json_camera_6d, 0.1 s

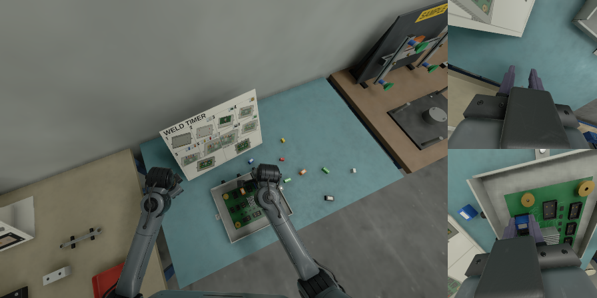R 150 162 811, 0 36 93, 38 86 -33, 27. L -203 169 769, 0 36 93, 65 71 -27, 32. Base. Camera 1714, 0 -36 -93
{"right": {"position": [0.150, 0.162, 0.811], "rotation": [0.923, -0.359, 0.137, 0.384, 0.860, -0.335], "gripper": 0.027}, "left": {"position": [-0.203, 0.169, 0.769], "rotation": [0.757, -0.608, 0.239, 0.653, 0.707, -0.273], "gripper": 0.032}, "base": [0.000, 0.000, 0.000]}

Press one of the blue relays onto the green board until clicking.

{"right": {"position": [0.150, 0.166, 0.820], "rotation": [0.923, -0.360, 0.136, 0.385, 0.860, -0.334], "gripper": 0.016}, "left": {"position": [-0.204, 0.169, 0.769], "rotation": [0.757, -0.608, 0.239, 0.653, 0.707, -0.272], "gripper": 0.032}, "base": [0.000, 0.000, 0.000]}
